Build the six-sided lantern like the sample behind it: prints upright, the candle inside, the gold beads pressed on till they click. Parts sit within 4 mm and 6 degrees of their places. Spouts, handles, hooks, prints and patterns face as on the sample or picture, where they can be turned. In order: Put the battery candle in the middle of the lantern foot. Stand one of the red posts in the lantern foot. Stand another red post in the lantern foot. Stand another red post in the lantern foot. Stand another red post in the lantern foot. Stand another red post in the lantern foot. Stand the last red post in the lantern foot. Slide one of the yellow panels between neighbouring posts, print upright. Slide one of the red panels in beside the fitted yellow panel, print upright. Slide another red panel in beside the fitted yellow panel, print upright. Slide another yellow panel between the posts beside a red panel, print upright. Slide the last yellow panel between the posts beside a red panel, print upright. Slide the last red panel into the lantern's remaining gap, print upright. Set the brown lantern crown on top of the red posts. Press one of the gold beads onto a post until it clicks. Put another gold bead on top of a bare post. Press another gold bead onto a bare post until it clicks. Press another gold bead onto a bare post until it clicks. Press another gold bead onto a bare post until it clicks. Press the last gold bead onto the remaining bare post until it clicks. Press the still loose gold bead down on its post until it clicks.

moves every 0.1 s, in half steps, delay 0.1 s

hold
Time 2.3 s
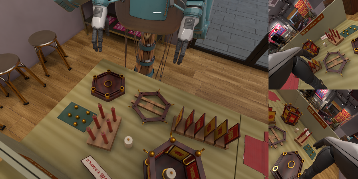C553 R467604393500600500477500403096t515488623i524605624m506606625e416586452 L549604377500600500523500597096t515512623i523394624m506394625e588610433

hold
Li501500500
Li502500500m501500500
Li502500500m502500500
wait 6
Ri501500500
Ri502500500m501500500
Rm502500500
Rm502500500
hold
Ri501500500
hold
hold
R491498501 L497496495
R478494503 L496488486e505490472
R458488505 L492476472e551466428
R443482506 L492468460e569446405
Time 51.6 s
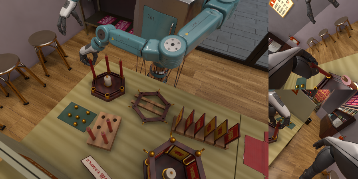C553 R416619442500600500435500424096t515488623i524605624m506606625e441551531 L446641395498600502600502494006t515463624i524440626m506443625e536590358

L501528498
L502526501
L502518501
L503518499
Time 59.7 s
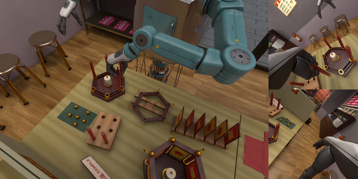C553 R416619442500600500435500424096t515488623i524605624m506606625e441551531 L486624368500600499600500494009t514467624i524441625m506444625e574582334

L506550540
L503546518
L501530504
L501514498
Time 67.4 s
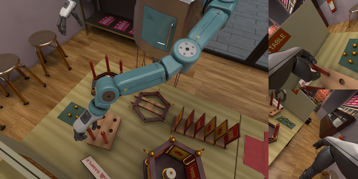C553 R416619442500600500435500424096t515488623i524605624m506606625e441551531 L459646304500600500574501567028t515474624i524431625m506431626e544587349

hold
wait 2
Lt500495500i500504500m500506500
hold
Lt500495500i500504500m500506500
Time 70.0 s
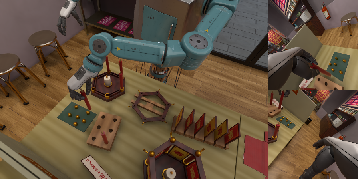C553 R416619442500600500435500424096t515488623i524605624m506606625e441551531 L454622337500600499580501560010t515466624i524439625m506444625e546577345

L483506610500508500500e474504521
L481508608500508500500e470506526
L481508608503508499500e465504530
L483518596502506501500
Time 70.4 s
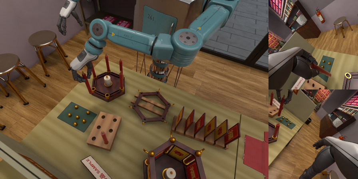C553 R416619442500600500435500424096t515488623i524605624m506606625e441551530 L450624361500600500583500555010t515466624i524439625m506444625e540578350

L488538576500506500500
L493550548
L498548520
L499536504
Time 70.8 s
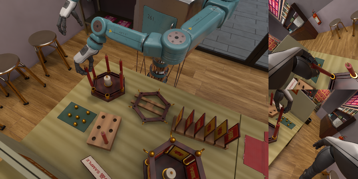C553 R416619442500600500435500424096t515488623i524605624m506606625e441551530 L448633372500600499585500553010t515466624i524439625m506444625e536583355

hold
L500504500
hold
hold
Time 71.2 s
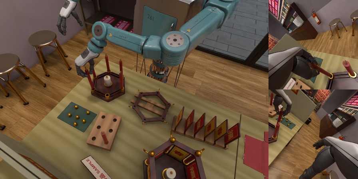C553 R416619442500600500435500424096t515488623i524605624m506606625e441551531 L448635372500600500585500553010t515466624i524439625m506444625e536584355

hold
L502502501499500502500
L504506501
L506508502497500501500
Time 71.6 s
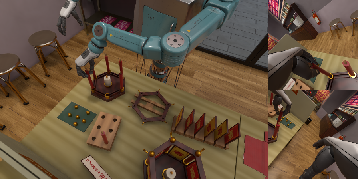C553 R416619442500600500435500424096t515488623i524605624m506606625e441551531 L448636372499600499585501553010t515466624i524439625m506444625e537585355

L504508501497500501500
L502510501
L500514500
hold
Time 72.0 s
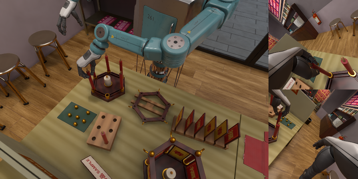C553 R416619442500600500435500424096t515488623i524605624m506606625e441551531 L448638372499600498585502553010t515466624i524439625m506444625e537586355

L500504500
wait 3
L500504500t500493498i500503500m500503499
L500506500t501486495i499506498m499506497
L500512500t502480493i498510497m499509496
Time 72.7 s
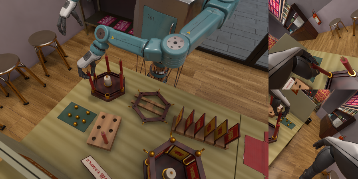C553 R416619442500600500435500424096t515488623i524605624m506606625e441551531 L448638372499600498585502553008t515465624i524439625m507444625e537587355

L500518500
L502524501i498511496
L503528499500500500500i498513496m500503499
L501526498e501506503
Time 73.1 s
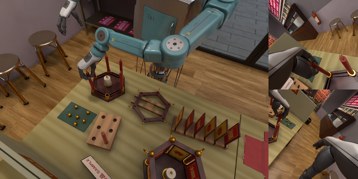C553 R416619442500600500435500424096t515488623i524605624m506606625e441551531 L448642372498600498585502553003t515462623i524438625m506449623e537589356

L501524498i497514495
L500518500
hold
L503516499
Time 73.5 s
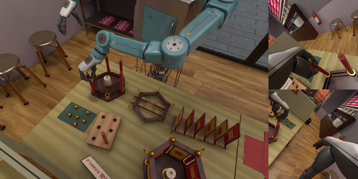C553 R416619442500600500435500424096t515488623i524605624m506606625e441551531 L448644372497600498585503553002t514461623i525438625m506450623e537589356

hold
hold
L504510499
L506504500m501500500
hold
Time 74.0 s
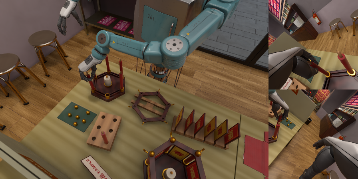C553 R416619442500600500435500424096t515488623i524605624m506606625e441551531 L449644372498600498585503553002t514461623i525438625m506450623e538589356

L503504499
hold
L503504499
hold
Lt503484494i496515494
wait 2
L501502498t502492497i499508498
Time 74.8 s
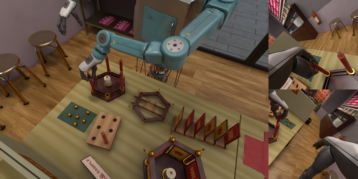C553 R416619442500600500435500424096t515488623i524605624m506606625e441551531 L449643372498600498585503553002t515461623i524438625m506450623e538589355

Lt500499500i501500500
L500500500t500501500i500499500m500499500
Lt500502500i499499500m500498500
L500498500t500502500i499499500m500497500
L500494500t500503500i500498500m500496501
L500482500t500509500i500492499m500486501
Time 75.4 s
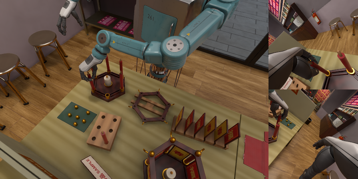C553 R416619442500600500435500424096t515488623i524605624m506606625e441551531 L449643372498600498585502553009t515464623i525435626m506447623e538589355

L500468500t500509500m500483501
L500448500t500508501i499496500m500488502
L501436496i499501501
L508438477i499503501e509462480
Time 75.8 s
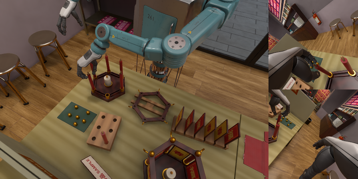C553 R416619442500600500435500424096t515488623i524605624m506606625e441551531 L449633372498600498585503553029t514474624i524429626m507431625e538584354

L515448454i500503500
L526472428
L531496411
L532508403
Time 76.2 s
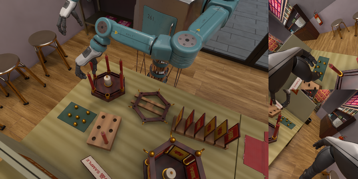C553 R416619442500600500435500424096t515488623i524605624m506606625e441551531 L454626358498600498585502553028t514475624i524432626m507431625e545580346

L532508403503500499500
L534508404e548496470
L535510402
L535508402
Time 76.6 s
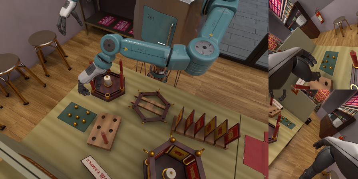C553 R416619442500600500435500424096t515488623i524605624m506606625e441551531 L461628337499600499585501553028t514475624i524432626m507431625e556580340

L534510404
L532508403501500498500
L532510403
L533508406
